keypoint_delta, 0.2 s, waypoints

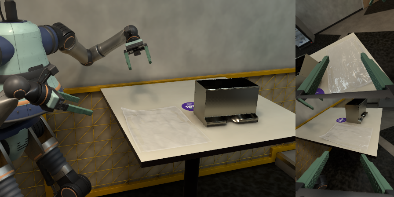R -215 386 955, 63 48 61, 61 19 -77, 80. L -33 341 1341, 21 47 -86, -95 30 -7, 80. Camera 1322, 0 35 94, 100 -1 0

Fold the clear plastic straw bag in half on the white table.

R500500500 L504512476499532526485500490
